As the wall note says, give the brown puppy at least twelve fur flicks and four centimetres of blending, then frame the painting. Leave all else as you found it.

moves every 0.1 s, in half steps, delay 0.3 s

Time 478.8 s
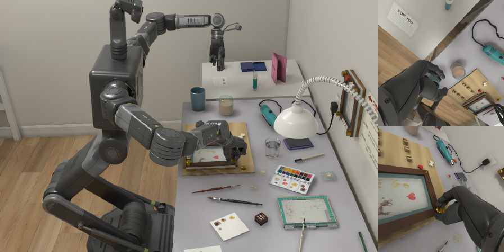C532 R527766614500600500569500572014t515532625i524560626m507562626r490540566l478539559e472693533 L523729753489547412494412454023t515473624i524434625m506434625r490460566l479461559e447685790

Ri499492497r500500497
Rm499494497r500500497l500501498
Rr500500497l500500498
hold
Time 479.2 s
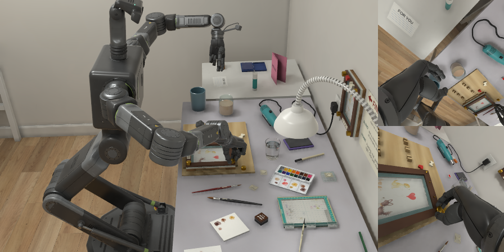C532 R527766614500600500569500573012t515533624i524560626m507562625r490540563l479539556e472693533 L523729753489547412494412454023t515473624i524434625m506434625r490460566l479461559e447685790

Rt502513496m500495498r500501497l500501498
Rt502517494i498491497m500493497
Rt504527489i497486495m500488495
R500498498500506500500t505532485i497484493m500485493r499501499l500501499
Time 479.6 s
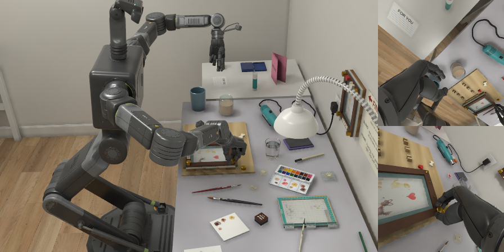C532 R527766614500600500569500572012t514533624i524559625m506561625r491540559l479539554e472693533 L523729753489547412494412454023t515473624i524434625m506434625r490460566l479461559e447685790

R498500499500534500500i496483493e493534497
R498500499500562500500t504532485r500501499l500501499e492560500
R500498498501556498500m498484493r500501499
R501498498500528498500
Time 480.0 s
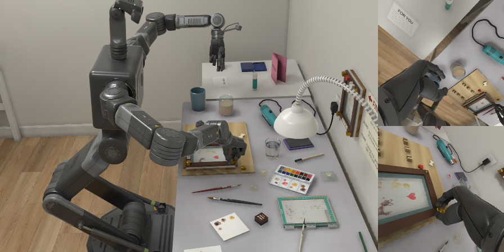C532 R527766614500600500569500572011t515534624i524559625m506561625r490541557l479540552e472693533 L523729753489547412494412454023t515473624i524434625m506434625r490460566l479461559e447685790

Rt508532486m499483492r500502499
hold
R503498495500500500500
R501498496
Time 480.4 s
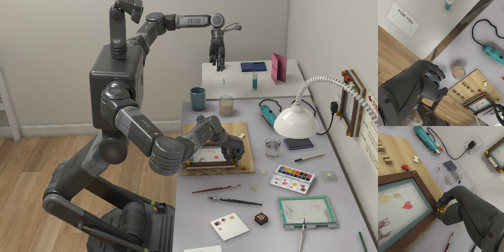C532 R527766615500600500589500545010t512534624i523558625m505562625r490542556l478542551e471702533 L523729753489547412494412454023t515473624i524434625m506434625r490460566l479461559e447685790

hold
hold
R501498494500528500500
R501498494500550500500t508533485i498485494
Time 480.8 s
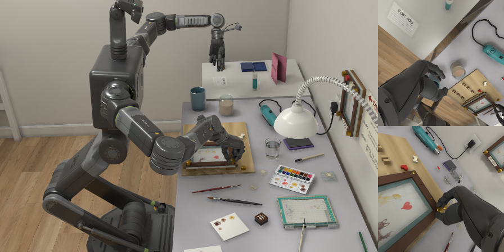C532 R527766615500600500589500545011t513534624i523558625m508561625r490543556l478542551e471701533 L523729753489547412494412454023t515473624i524434625m506434625r490460566l479461559e447685790

R501498494500540498500
hold
hold
hold
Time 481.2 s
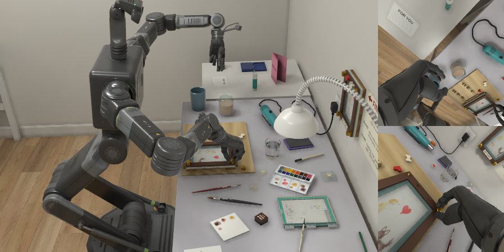C532 R527766615500600501596500529011t513534624i523558625m508561625r490543556l478542551e473704535 L523729753489547412494412454023t515473624i524434625m506434625r490460566l479461559e447685790

R501500494499528502500
R501500494499550502500
R499498494500542500500
hold
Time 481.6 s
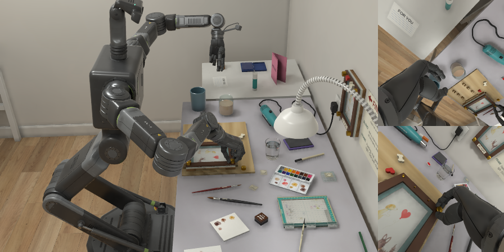C532 R527766614501600501597499522011t514534624i524558625m508561625r490543556l478542551e473705535 L523729753489547412494412454023t515473624i524434625m506434625r490460566l479461559e447685790

Rt509533485m497483491
hold
hold
hold
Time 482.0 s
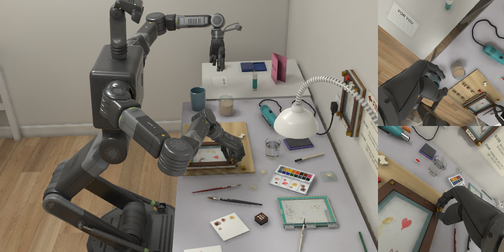C532 R527766614500600501600500498011t513534624i524558625m508561625r490543556l478542551e477708539 L523729753489547412494412454023t515473624i524434625m506434625r490460566l479461559e448685790

hold
hold
R499500494498536500500e525506527
R499500494498564500500
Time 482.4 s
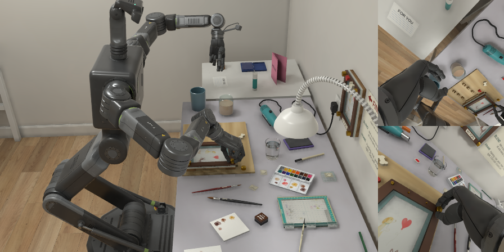C532 R527766614500600501600500498010t514534624i524559625m506561624r490543556l478542551e477708539 L523729753489547412494412454023t515473624i524434625m506434625r490460566l479461559e448685790

R499500496498552500500i497483493m499485493
hold
hold
Rt510533484m500486493
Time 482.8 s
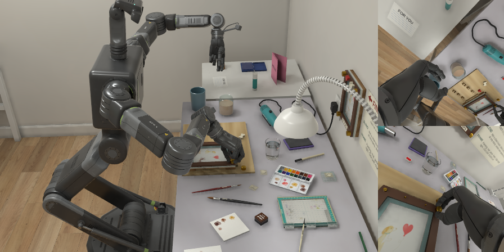C532 R527766614501600501598499482010t514534624i524559626m506560624r490543556l478542551e481709544 L523729753489547412494412454023t515473624i524434625m506434625r490460566l479461559e447685790

R499498496500504502500
R499498496500530502500
R499498496500552500500i494483493m500488494
R500498498498542500500
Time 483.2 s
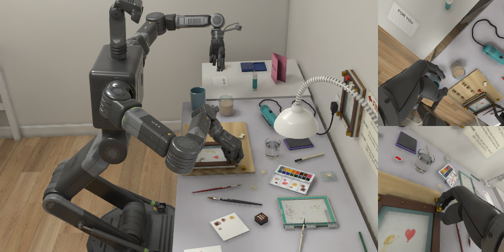C532 R527766614501600500594499467009t514534624i526558625m505559624r490543556l478542551e482710546 L523729753489547412494412454023t515473624i524434625m506434625r490460566l479461559e448685790

hold
Rt512532485i496481492
hold
R499498496500504500500
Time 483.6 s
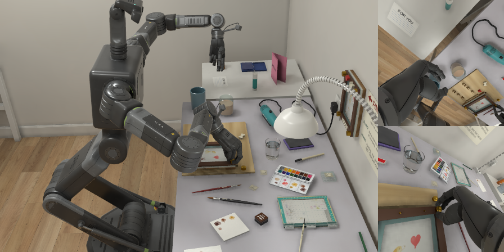C532 R527766614501600500583500445010t512535624i524560626m505559624r490543556l478542551e486714551 L523729753489547412494412454023t515473624i524434625m506434625r490460566l479461559e447685790

R497498497500522500500e512502518
R498498499500538500500e521498530
R500498500500530500500i498478491m500491496
Rt511532484i498476490m500496499
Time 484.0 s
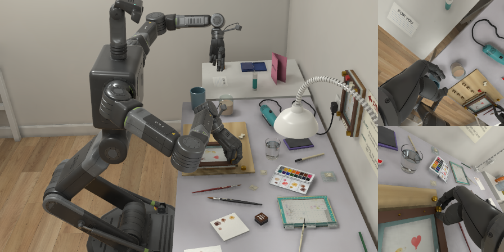C532 R527766614501600500582500443010t512534624i522561626m505558624r490543556l478542551e486714552 L523729753489547412494412454023t515473624i524434625m506434625r490460566l479461559e448685790

Ri498475489m500502501
hold
Rt506524488i503478491m500496498
Rt499518491i503485494
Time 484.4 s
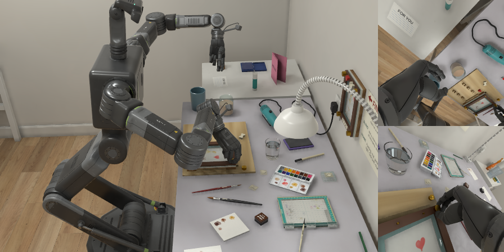C532 R527767614500600500570499429005t514536624i520563626m505550620r490543556l478542551e489714556 L523729753489547412494412454023t515473624i524434625m506434625r490460566l479461559e448685790

hold
Rt494488505i498500501m501510506r500498505l501498504
Rt497491506i499497501m501506507r500497510l501497509
Ri499495500
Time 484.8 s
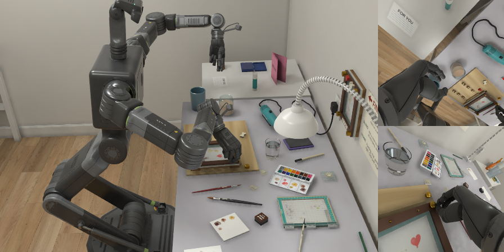C532 R527766614500600500570499428000t521549619i526555625m505547619r490543556l478542551e489714556 L523729753489547412494412454023t515473624i524434625m506434625r490460566l479461559e448685790

Rt498499502i499495500m500498502
Rt500509497i498493498m500495498r500500501l500501500
Rt502522490i497486494m499489494r500500497l500500498
R500488498500492500500t502520491i498489495m499491494r500500498
